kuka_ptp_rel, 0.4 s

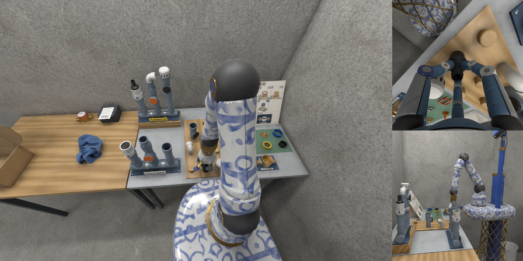R joints 1 26 0 144 0 10 -10, 336 -4 60, 1 0 -100, 99 16 1, 16, tips 0 -16 147, 13 8 147, -14 9 147. Torso joints 587. Base. Camera 13 133 796, 60 -15 -78, -24 -97 0

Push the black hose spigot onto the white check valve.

PTP_REL {A1 -0.05, A2 -5.82, A3 0.03, A4 0.41, A5 0.00, A6 5.39, A7 0.09}
GRIP(0.4)
SET_thumb({thumb_x 0.0, thumb_y 4.8, thumb_z -3.3})
SET_index({index_x -5.6, index_y -3.1, index_z -4.1})
SET_middle({middle_x 5.9, middle_y -2.9, middle_z -4.4})
